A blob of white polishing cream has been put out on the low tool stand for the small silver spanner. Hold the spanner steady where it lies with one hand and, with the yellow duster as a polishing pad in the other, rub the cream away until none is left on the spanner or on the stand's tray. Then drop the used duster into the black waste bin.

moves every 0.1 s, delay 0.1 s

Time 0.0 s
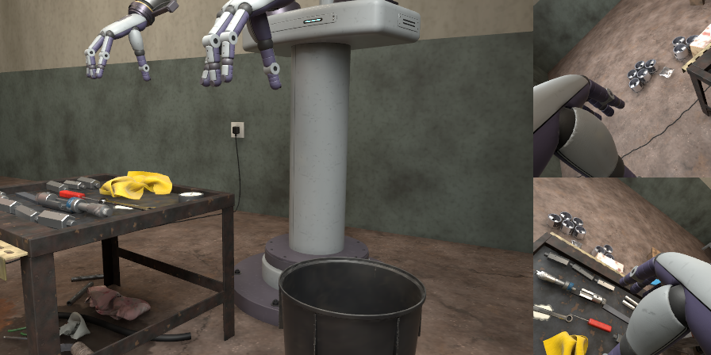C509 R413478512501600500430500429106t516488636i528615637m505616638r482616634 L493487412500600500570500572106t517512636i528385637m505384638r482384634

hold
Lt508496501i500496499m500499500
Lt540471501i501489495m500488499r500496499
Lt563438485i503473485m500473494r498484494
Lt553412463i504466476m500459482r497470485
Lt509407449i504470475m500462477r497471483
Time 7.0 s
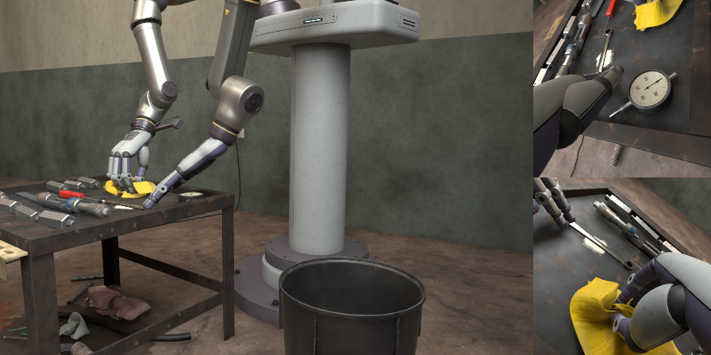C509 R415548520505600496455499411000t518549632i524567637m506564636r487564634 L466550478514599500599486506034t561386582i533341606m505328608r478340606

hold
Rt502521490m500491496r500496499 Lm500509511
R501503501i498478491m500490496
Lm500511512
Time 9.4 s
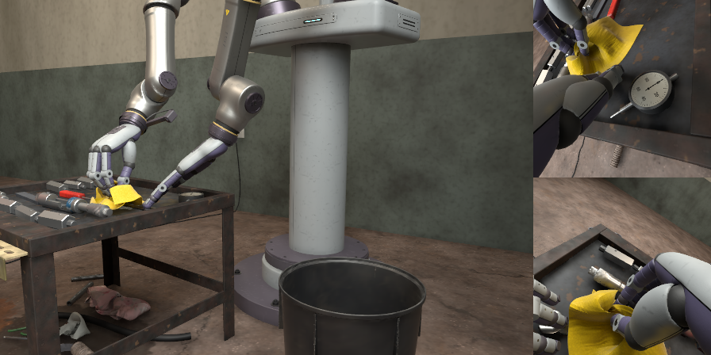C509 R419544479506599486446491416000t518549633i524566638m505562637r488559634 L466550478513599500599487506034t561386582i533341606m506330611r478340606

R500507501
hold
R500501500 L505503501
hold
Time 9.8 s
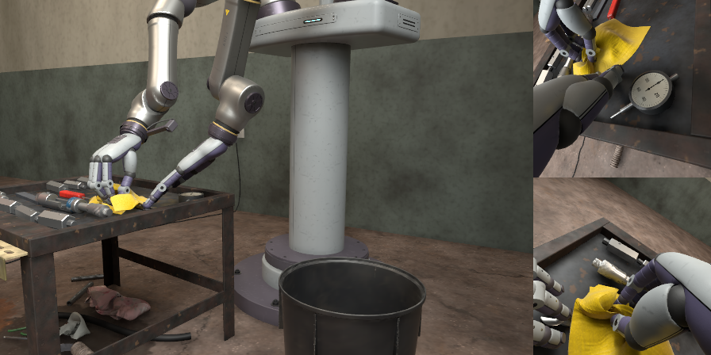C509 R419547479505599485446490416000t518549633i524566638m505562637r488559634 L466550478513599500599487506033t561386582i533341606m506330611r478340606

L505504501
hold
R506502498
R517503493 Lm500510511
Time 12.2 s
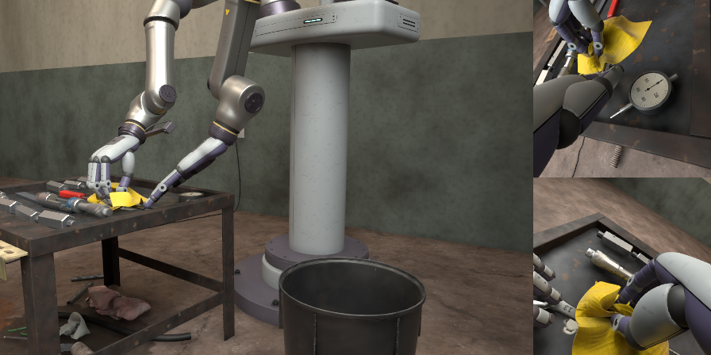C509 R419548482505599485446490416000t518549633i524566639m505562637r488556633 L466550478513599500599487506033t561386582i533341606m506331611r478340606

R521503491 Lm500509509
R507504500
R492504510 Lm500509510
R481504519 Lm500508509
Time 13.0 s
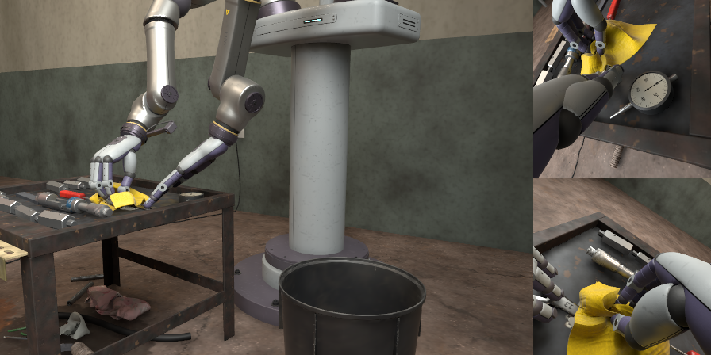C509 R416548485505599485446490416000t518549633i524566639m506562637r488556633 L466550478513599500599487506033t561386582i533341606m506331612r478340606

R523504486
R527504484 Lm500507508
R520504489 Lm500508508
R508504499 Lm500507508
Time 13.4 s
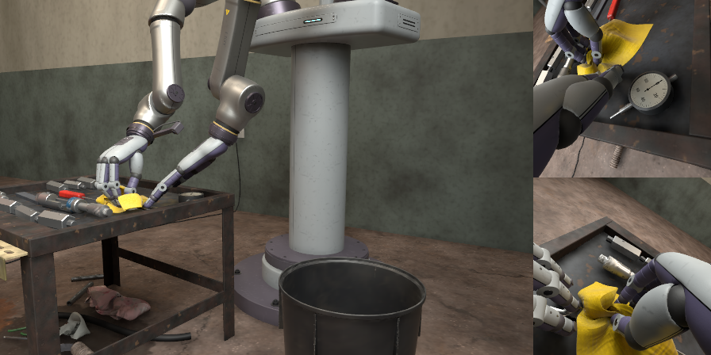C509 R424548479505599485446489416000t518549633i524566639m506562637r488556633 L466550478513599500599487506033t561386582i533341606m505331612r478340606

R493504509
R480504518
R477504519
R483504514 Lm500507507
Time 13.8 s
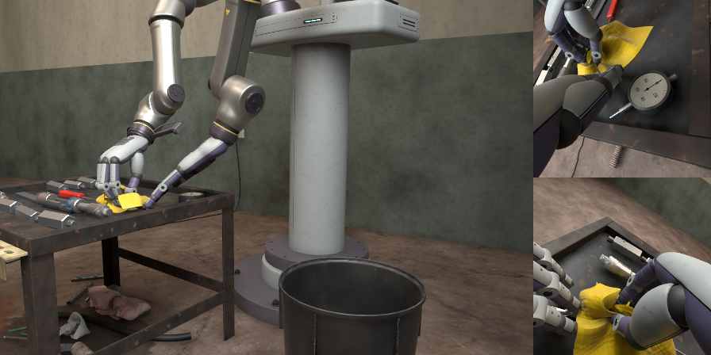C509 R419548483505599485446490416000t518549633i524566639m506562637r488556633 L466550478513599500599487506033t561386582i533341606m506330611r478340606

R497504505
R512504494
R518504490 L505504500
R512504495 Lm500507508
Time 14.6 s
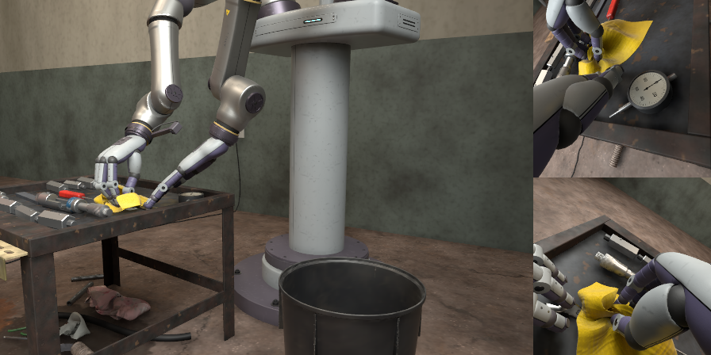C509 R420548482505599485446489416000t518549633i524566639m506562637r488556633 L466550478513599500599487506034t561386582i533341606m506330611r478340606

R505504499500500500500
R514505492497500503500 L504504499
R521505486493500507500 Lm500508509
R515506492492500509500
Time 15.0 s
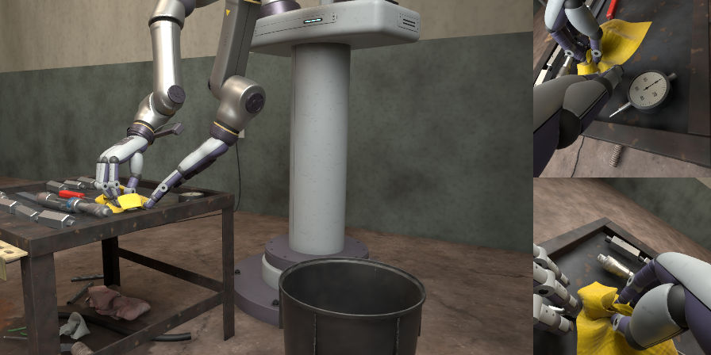C509 R423548479501598481447484417000t518549633i524566639m505562637r488556633 L466550478513599500599487506034t561386582i533341606m506329610r478340606

R503505502492500508500 L504504500
R494505508495500505500
R489504510
R490503510
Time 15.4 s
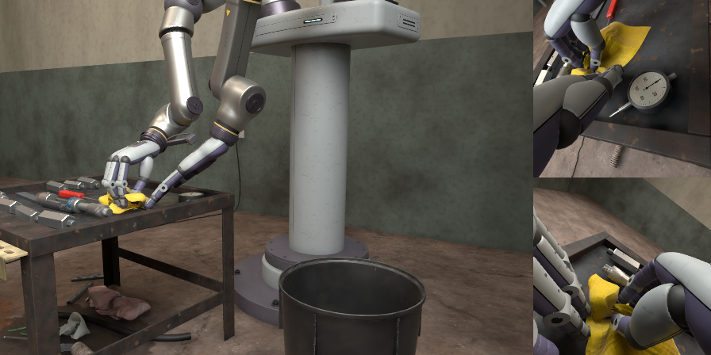C509 R423548479491596472449472419000t518549633i524566639m505562637r488556633 L466550478513599500599487506034t561386582i533341606m506330610r478340606

R495503507
R503503501
R511503496
R515504494
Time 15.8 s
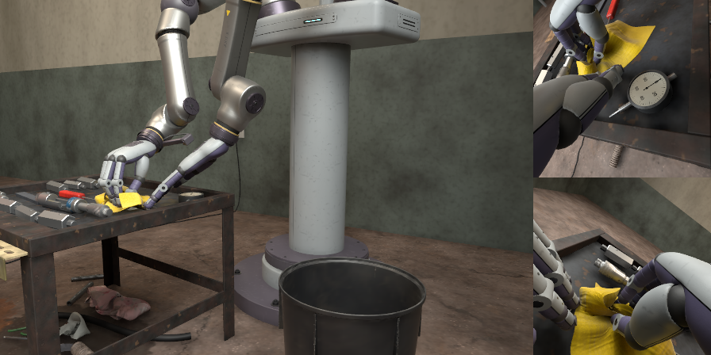C509 R422548481491596472449472419000t518549633i524566639m506562637r488556633 L466550478513599500599487506034t561386582i533341606m506330610r478340606

R513504495
R508504499i498475490r500497499
R501505505 Lm500509509
R495505510m500489495
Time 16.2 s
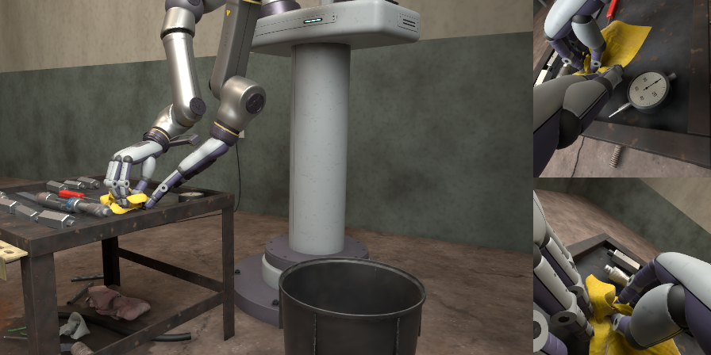C509 R425548479491595472449471419000t518549633i524567639m506562637r488556633 L466550478513599500599487506034t561386582i533341606m506330611r478340606

R491505513t502524488
R492505511 L504505499m500509510
R496504507t502525488
R504504500
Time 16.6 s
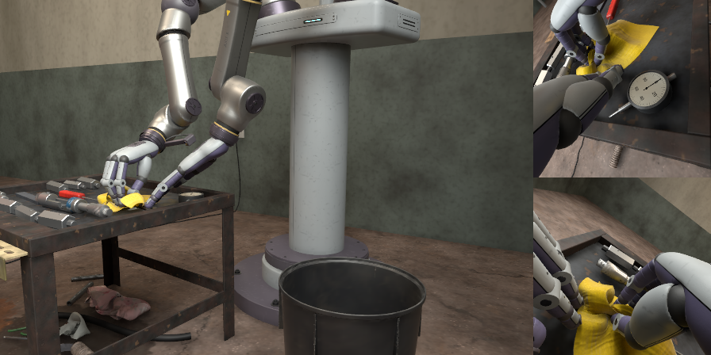C509 R422548482491595472449471419000t518549633i524566639m506562638r488555633 L466550478513599500599487506033t561386582i533341606m506330611r478340606

R511504496i498474489m500488494
R515505493r500497499 Lm500508509
R514505494t503525487
R508505498 L504504499
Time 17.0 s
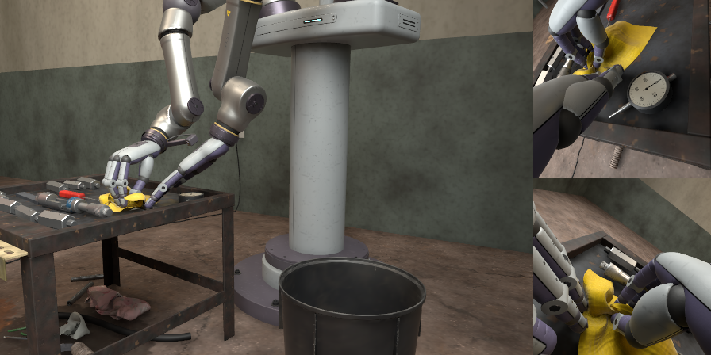C509 R425548480490595472449471419000t518549634i524567639m505562638r488555633 L466550478512599501599488506033t561386582i533341606m506330611r478340606

R501505503 L504504499
R494505509
R489505512 L505505499
R491504510
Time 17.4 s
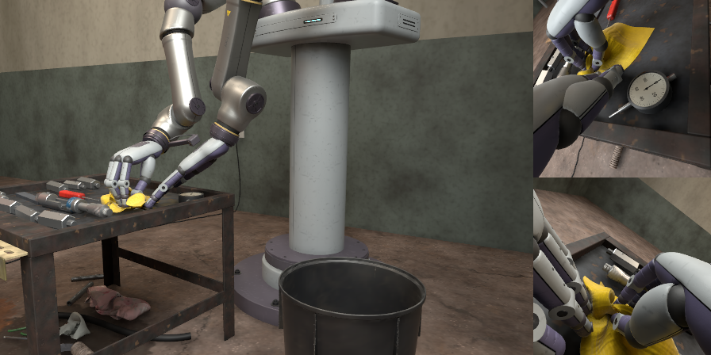C509 R424548481491595472449471419000t518549634i524567639m506562638r488555633 L466550478513599501599487506033t561386582i533341606m505330611r478340606

R496504506
R504504500 L504504499
R509504497r500497499 Lm500508509
R509504497
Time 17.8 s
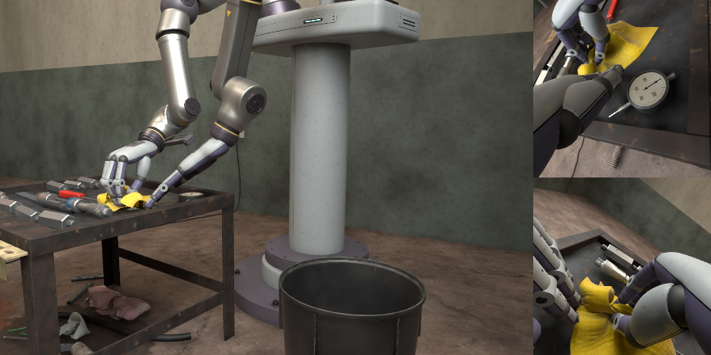C509 R423548482491595472449471419000t518549634i524567639m506562638r488555633 L466550478513599501599487506033t561386582i533341606m505330611r478340606

Lm500508508
L504505499m500507508
Rr500496498 Lm500508508
hold
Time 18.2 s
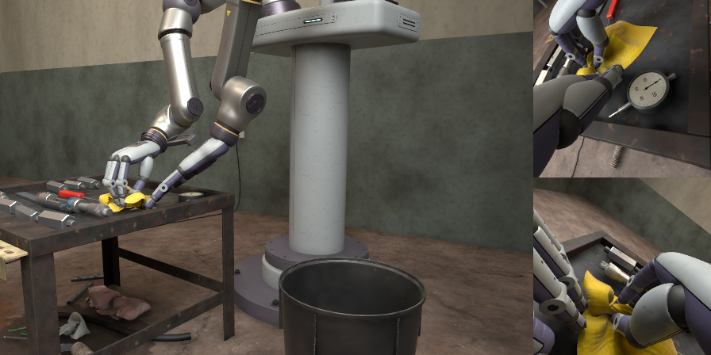C509 R424548481491595472449471419000t518549634i524567639m505562638r488555633 L466550478513599501599487506034t561386582i533341606m506330611r478340606

R502501502
R502492501
R502485503501498499500r500497499 Lm500509509
R505487513504493497500 Lm500509510
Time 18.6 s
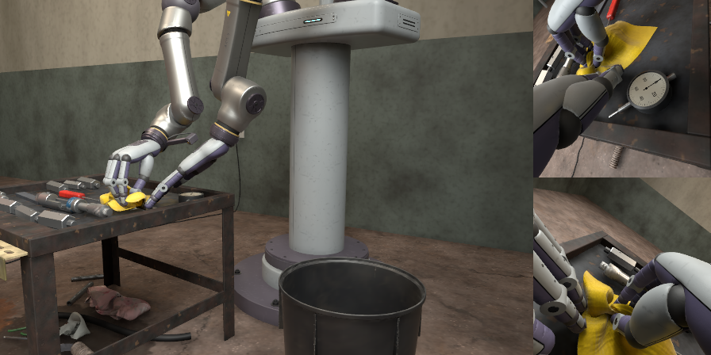C509 R424546481491596472449472419000t518549634i524567639m506562638r488554633 L466550478513599501599487506033t561386582i533341606m506330611r478340606

R508495522507488494500
R510501525508486493500 Lm500510510
R509505523507487494500 Lm500508509
R505510514504493496500
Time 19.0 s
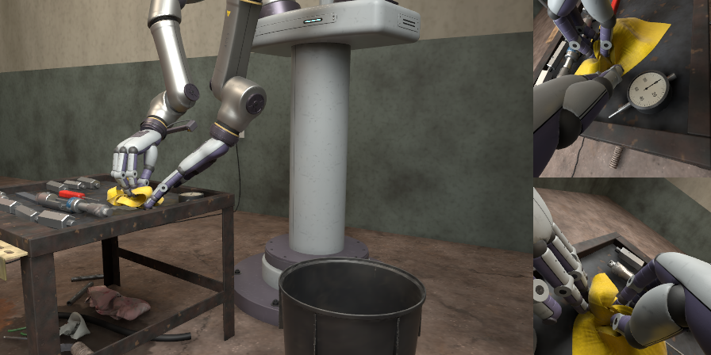C509 R428544490502598481462484409000t519549634i524567639m505561638r488554633 L466550478512599501599488506033t561386582i533342606m506331611r478340606

R502512504 Li500499498m500509510
Li500497496m500509510
L504504499
Rm500489495 Li501496494
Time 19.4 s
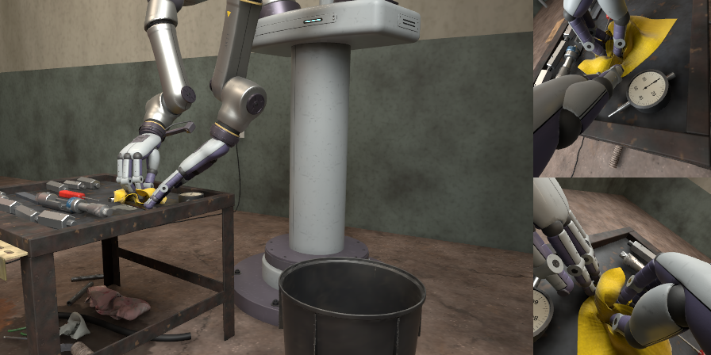C509 R429547493505598483465486407000t519549634i524567639m505561637r488555633 L466550478513599500599487506033t561386582i533343608m505329610r478340606

Li501496494m500510511
R502503500t502526486i498473489r500496498 L504505499i501496494
R505504496t502527486
R509504492 Li500497494m500511512
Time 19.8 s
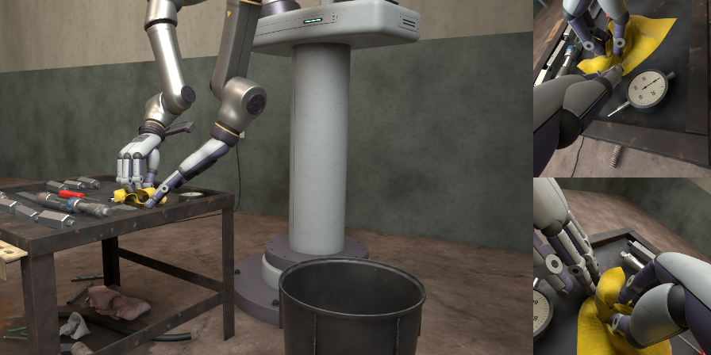C509 R429547492505598483465486407000t519548634i524566639m505560638r488555633 L467550478513599500599487506034t561386582i533342607m505329609r478340606

R508504494m500489494 Li501496493
R502504499 Li501495493m500512513
R495504505 Li501493492
R489503508 L504505499
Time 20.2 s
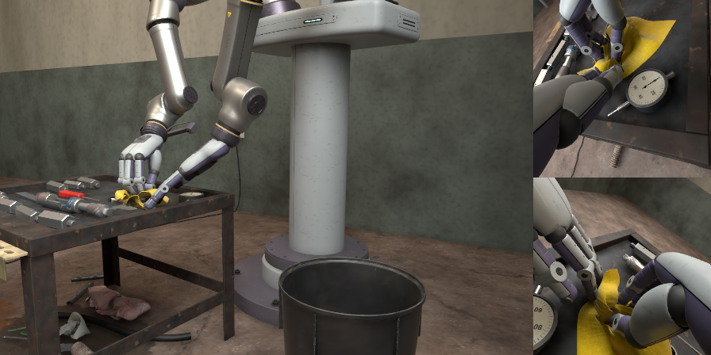C509 R430547491505598483465486407000t519548634i524566639m505561638r488554633 L467550478512599500599488506033t561386582i533344606m505329609r478340606

R489503507 Lm500512513
R493503504 Li500498499m500512513
R499503499 Li500501503
R506503493 Li500503505
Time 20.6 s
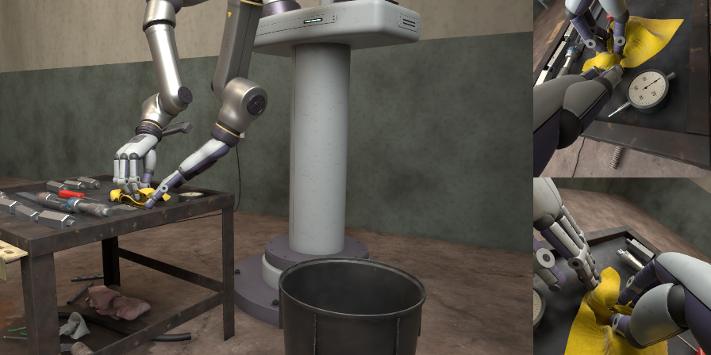C509 R426547493506598483465486407000t519548634i524566639m506561638r488553633 L466550478512599500599488506035t561386582i534337600m506330611r478340606

R511503490 L506505499i500503504
R513503489
L505505499m500511511
R500502498 Li500501500
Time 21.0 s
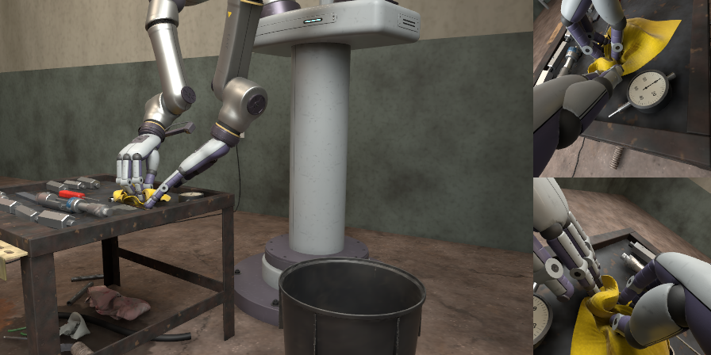C509 R430547490505598484465486407000t519548634i524566639m505560638r488553632 L466550478512599500599488506033t561386582i533341605m505330611r478340606

R493503502
R487503505
R486502506
R490503503 Li500500501
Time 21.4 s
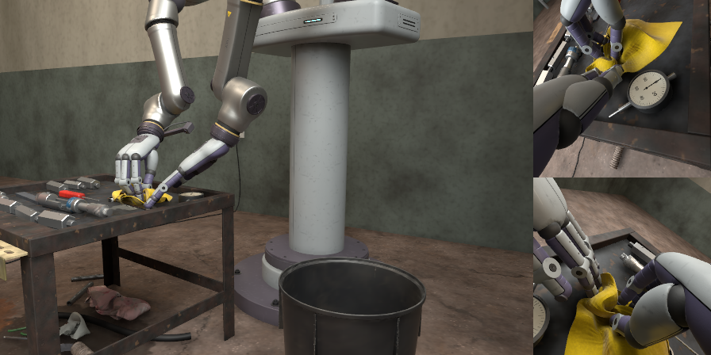C509 R427547491505598483465486407000t519548634i524566639m505560638r488553632 L466550478512599500599488506033t561386582i533342605m505330611r478340606

R499503498 L505504500
R506503493500500500500 Li500499500
R511502490
R512502490 Lm500510510
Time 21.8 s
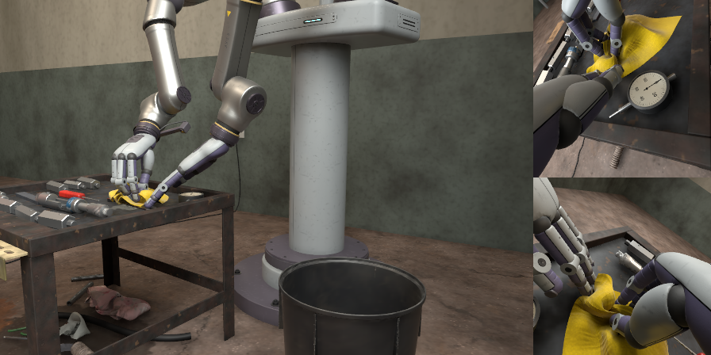C509 R427547490505598483465486407000t519548634i524566639m506560638r488553632 L466550478512599500599488506033t561386582i533341606m506331611r478340606

hold
R500503498 Li500499498m500509510
R493503501 Li500498497m500510511
R487503504 Li500498497m500510510
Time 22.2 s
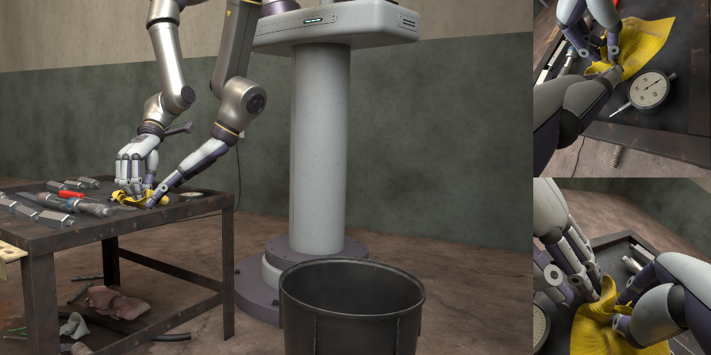C509 R429547489505598484466486407000t519548634i524566639m505560638r488553632 L466550478513599501599487506033t561386582i533341606m506330611r478340606

R486502505 Li500500499
R490502504 Li500501501
R499503499 Lm500510511
R506503495 Lm500511512
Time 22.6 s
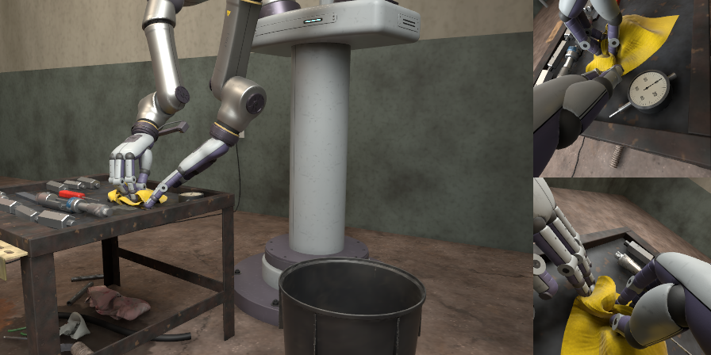C509 R425547490505598484466486407000t519548634i524566639m505560637r488552632 L466550478513599500599487506033t561386582i534341605m506330611r478340606

R512502492
R514502491 Lm500510511
hold
R500502499 Lm500510510
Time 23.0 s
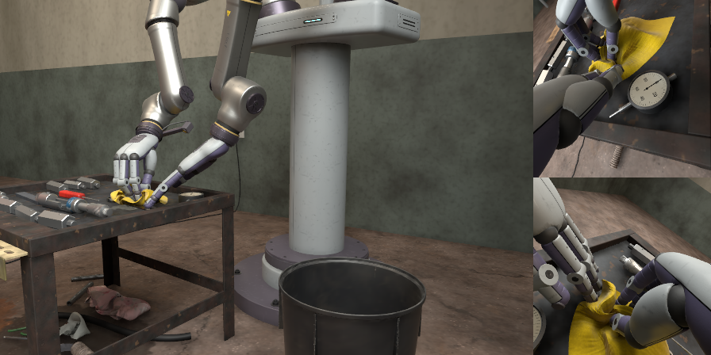C509 R429547488505599484465486407000t519548634i524565639m506560638r488553632 L466550478512599501599488506033t561386582i533343607m506330611r478340606

R494503503 Lm500509510
R488503506 Li500498498m500510510
R487503506
R491502504
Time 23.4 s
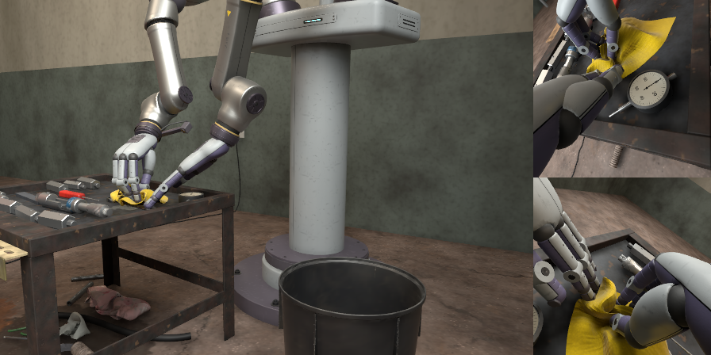C509 R426547490505598484466486407000t519548634i524566639m506560637r488552632 L466550478513599500599487506034t561386582i534341605m505330611r478340606

R499502499
R506502495 Li500500499
R507502495 Lm500509510
R504502497 Li500501500
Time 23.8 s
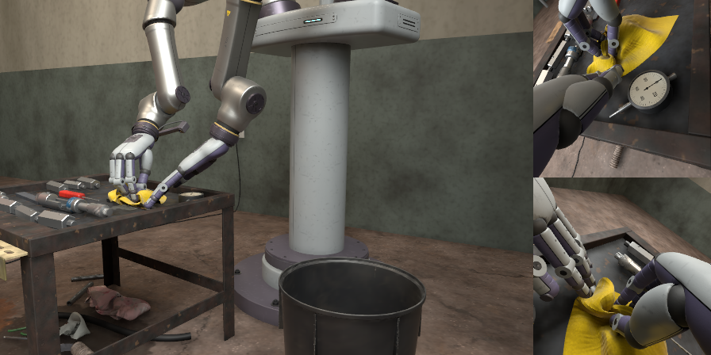C509 R427547489505599484466486407000t519548634i524566639m506560638r488552632 L466550478513599500599487506034t561386582i534341605m505330611r478340606

hold
L504504500i500500501
Li500500501
R503492497 L505505500
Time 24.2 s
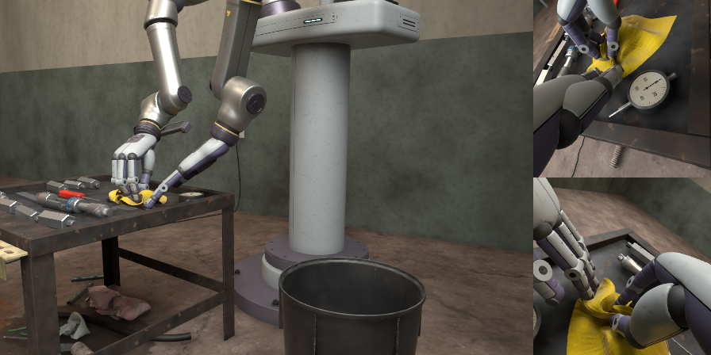C509 R427547489505599484465486407000t519548634i524566639m505560638r488552632 L466550478513599500599487506034t561386582i534341605m506330611r478340606

R506479496 L505505500
R507465495t501523489i498477490m500490495
R509455495t500516493i498481493m500493496r500499500
R509450498t500513495i499483494m500493497 Li500500499
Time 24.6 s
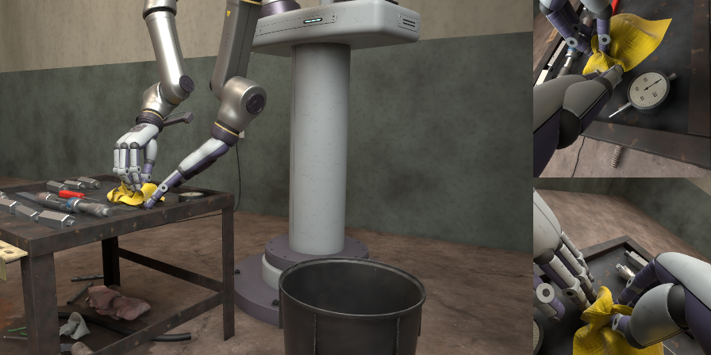C509 R430537488505598483465486407000t519548634i524565639m505561638r488553633 L466550478512599501599488506033t561386582i533342606m505330611r478340606

R507448502t501517493i498481493m500492496
R506453507t502521490i498480492m500490495r500498499
R505457510t502526488i498479491m500488494 L506506499m500510510
R504462510t503528486i498477490m500487494r500497499 L506507499i500500501
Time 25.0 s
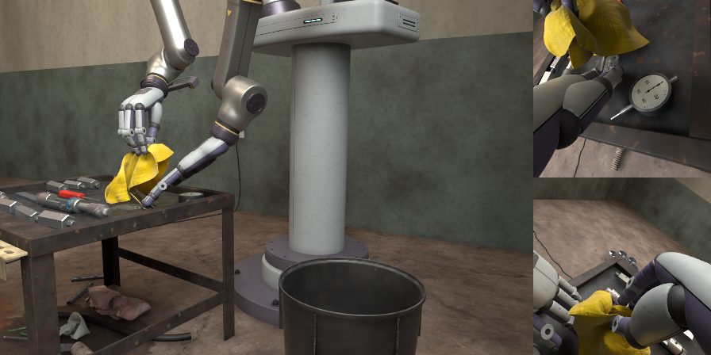C509 R433516489505598483465486407000t518546635i523564639m506562639r488553633 L466549479510599501599490508035t561386582i533342605m506327607r478340606

R504467508t503530485i498476489m500487493r500497499 Lm500513515
R503481505i498475489 Lm500512514
R500495502r500499500 L505506500
Lm500515517
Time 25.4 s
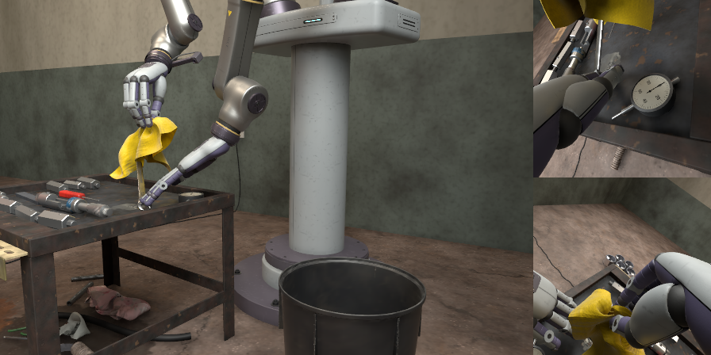C509 R434505492506598483465486407000t518546635i524564639m506561639r488551632 L465549478510599501599490508036t561386582i533342606m506325604r478340606

hold
Rr500500499 Li500500499m500516518
Lm500517519
Rr500499499 L506506499m500518519
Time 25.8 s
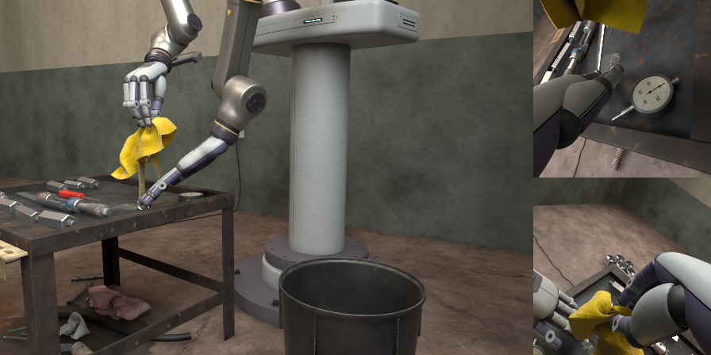C509 R434505493506598483465486407000t518547635i524564639m506561639r488552632 L465549478510599501599490508035t561386582i533342606m505326606r478340606

Rr500498499 Lm500519520
Lm500520520
L506507499m500521521
L506506499i500500501
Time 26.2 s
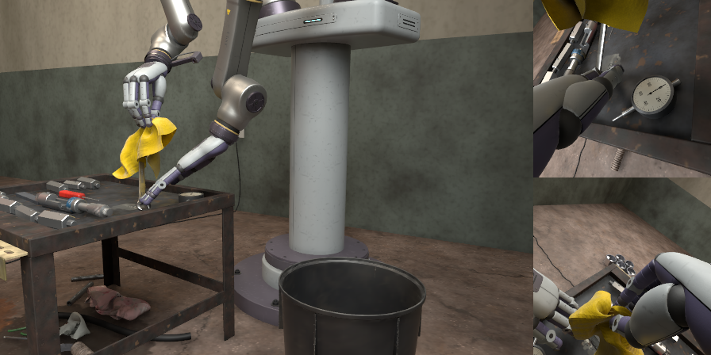C509 R434505493506598483465486407000t518547635i524564639m506561639r488551632 L465549478510599501599490508035t561386582i533342605m505327607r478340606

L506506499m500522521
L506506499m500522521
L506506499m500523521
Lm500522521
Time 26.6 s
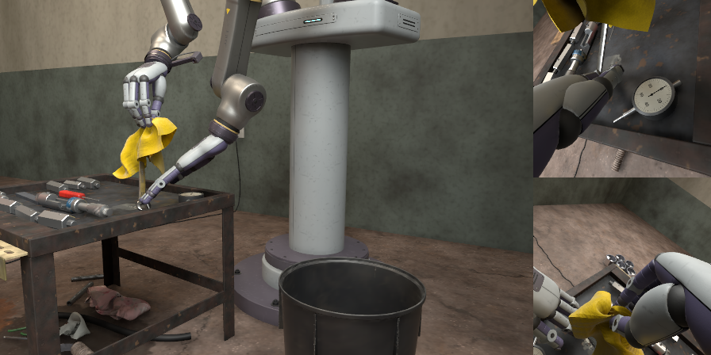C509 R434505492506598483465486407000t518547635i524564639m506561639r488551632 L465548478510599501599490508034t561386582i533342606m505329609r478340606

L506506499m500522521
Li500500499
L506506499m500522521
L506506499
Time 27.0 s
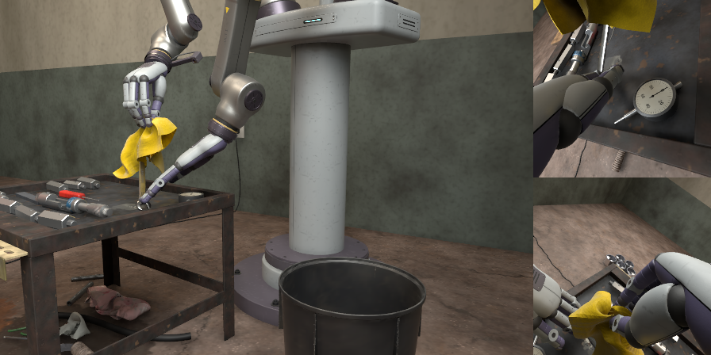C509 R434505492506598483465486407000t518547635i524564639m506561639r488551632 L464548478510599501599490508033t561386582i533342606m505330611r478340606

hold
L506506499m500520518
L505506499m500521519
Lm500520518
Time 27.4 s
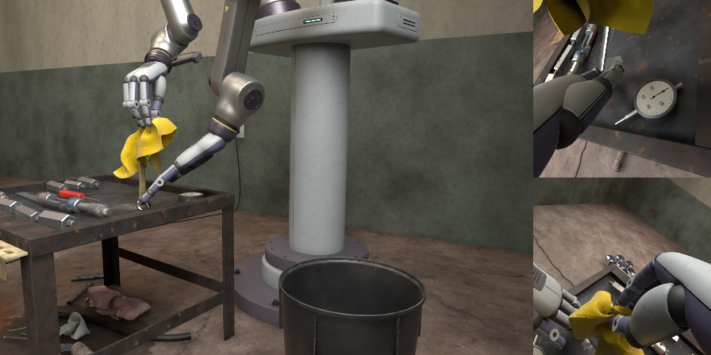C509 R434505492506598483465486407000t518547635i524564639m505561639r488551632 L464547478511599501599489507033t561386582i533342605m506331612r478340606

L506506500i500501501
hold
L505506499i500500501
Lm500519516
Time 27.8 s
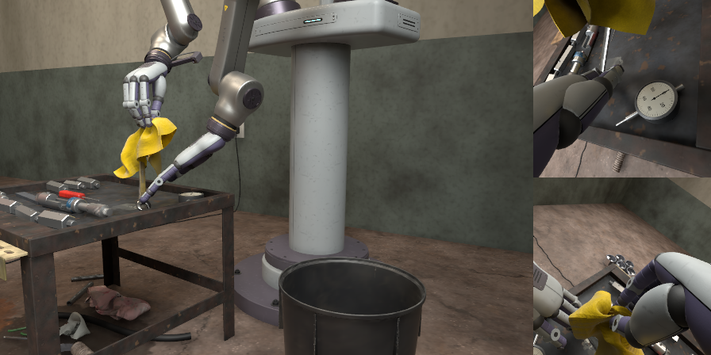C509 R434505492506598483465486407000t518547635i524564639m506561639r488551632 L463547478511599501599489508032t561386582i533343606m505332613r478340606

L505506499i500499499m500518515
Li500498498m500517514
L506505500
L506505500i500498497m500518515
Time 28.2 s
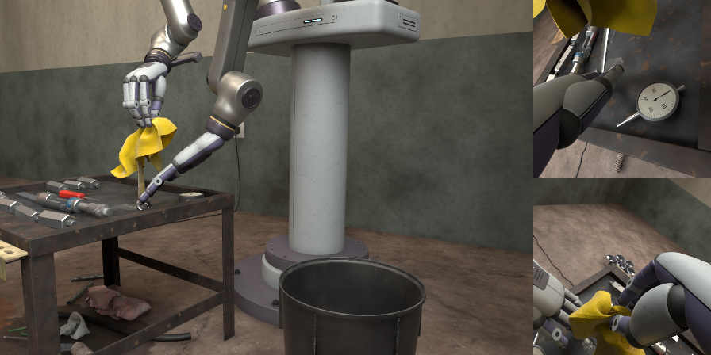C509 R434505492506598483465486407000t518547635i524564639m506561639r488551632 L463547478511599501599489508031t561386582i533343607m506333613r478340606

Li501496495
Li500498497m500517515
Li500496495m500516514
hold
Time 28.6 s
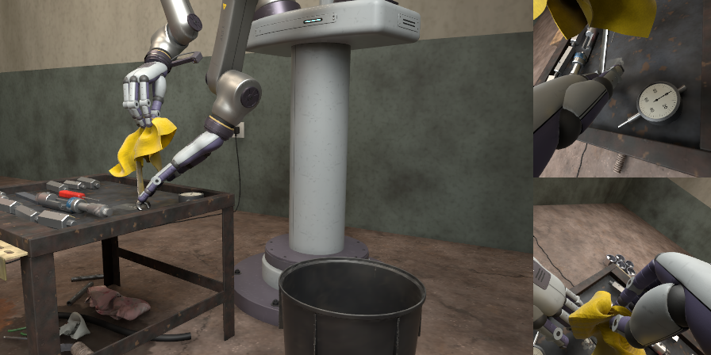C509 R434505492506598483465486407000t518547635i524564639m506561639r488551632 L463546478511599501599489507031t561386582i533343608m506333614r478340606

Lm500515514
Li501496495
Li501496495m500515514
Li501496495m500513513
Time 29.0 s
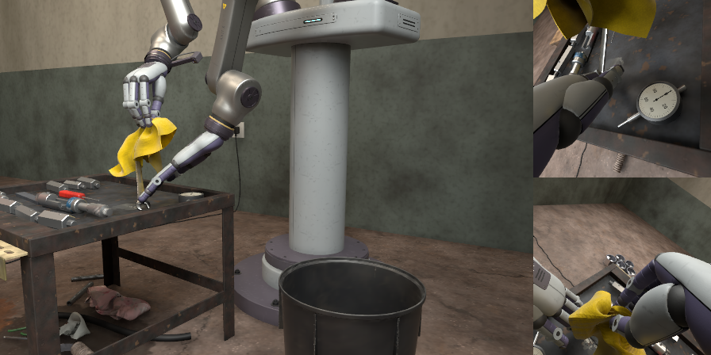C509 R434505492506598483465486407000t518547635i524564639m505561639r488551632 L463547478511599501599488507032t561386582i533342606m506332613r478340606

R499500501 Lm500512512
R492506505 L506505501i501496494m500512512
R484514509 Li501496494m500512512
R479518512
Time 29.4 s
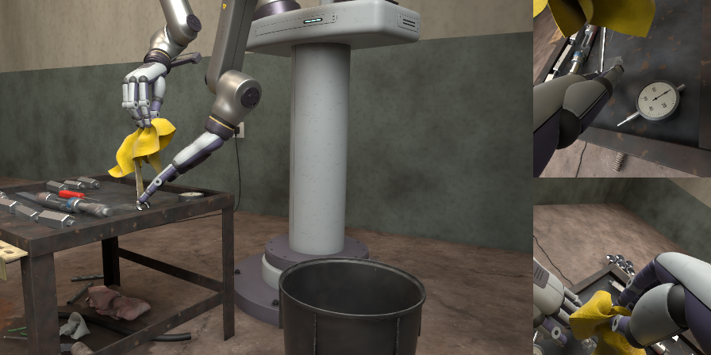C509 R432507494506598483465486407000t518547635i524564639m506561639r488551632 L463547478512599501599488507033t561386582i534340604m505331612r478340606

R478519512 Li500497496m500511511
R477519510 L505504500i500502502
R478520509 Li500503504m500503502
R477522508t503528486i498476490m500488494 L503503500i499504505m499501501
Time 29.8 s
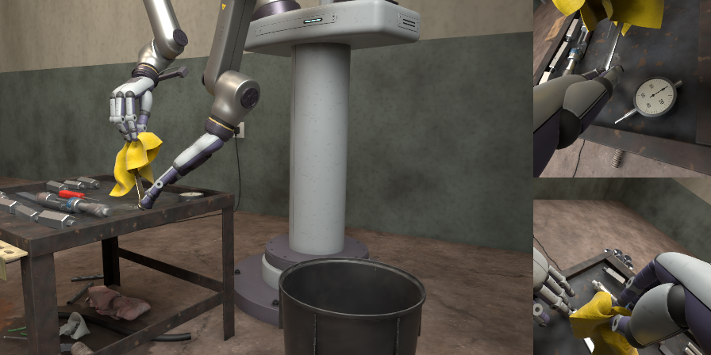C509 R422516499506598483465486407000t518547635i524564639m505561638r488551632 L464548478515599501599485507031t561386582i534338601m506338620r478340606

R477522506t502522490i498480492m500490495r500499500 L503503501
R478522506t502526488i498478491m500489495 Lm499501501
R479522506t503529486i498476490m500488494 L503502500m499500500
R480523507t503531484i498474488m500487493r500498499 Lm499499499
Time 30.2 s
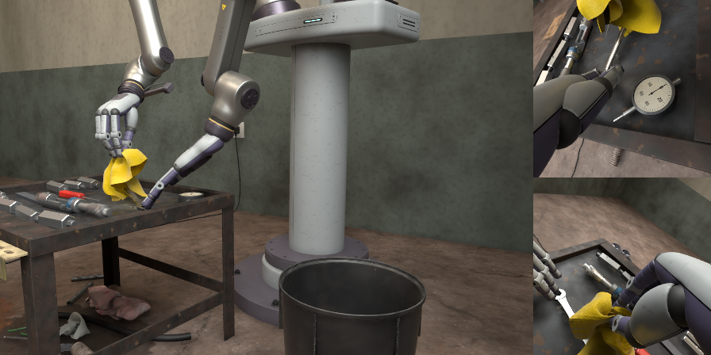C509 R413525502506598484465487407000t518546635i524564639m505561639r488551632 L465548478516599501599484506031t561386582i534341605m505336617r478340606

R481524509 L502502501m499501501
R482523511 L501502501m499501501
R483522511t503528487i498476490m500488494 L502502501m499500500
R486518510t502527487i498477490r500499500 Lm499500500
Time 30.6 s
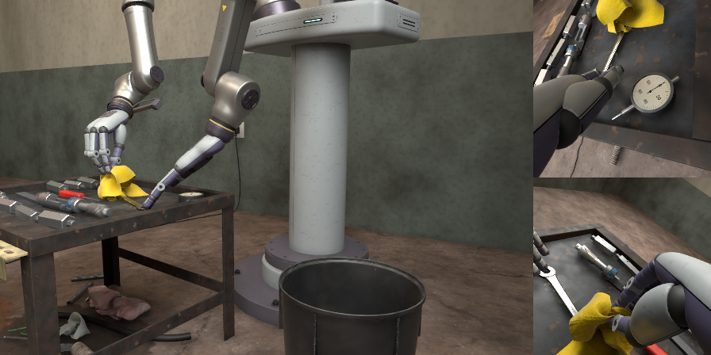C509 R404536506506599484465487407000t518546635i523564639m506561639r488550632 L465549478516599501598484506032t561386582i534341605m505333615r478340606

R489513509t501521491i498480492m500490495r500500501 L502502500m499499499
R494507505i498481492 Lm499499499
R499503502t500513496i499485495m500493497r500502501 L501502500m500499499
L501502500m500499499
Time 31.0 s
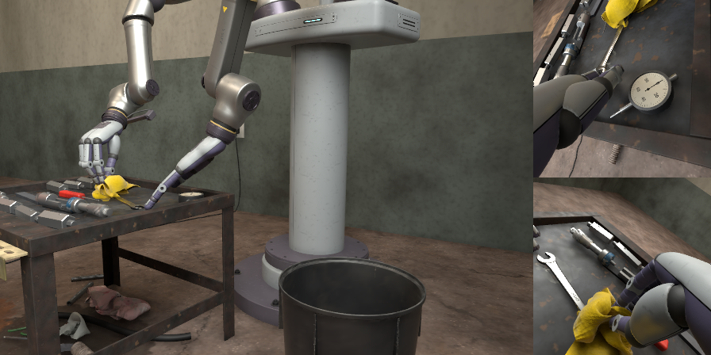C509 R400540509505599484465487407000t518546636i523564639m506561639r488550633 L466549478517599501598483506033t561386582i534341605m505331612r478340606

Rt500514495 Lm500499499
Rm500492497 L502501500
Rm500492496r500499499 L502502500m500502501
Lm500503502
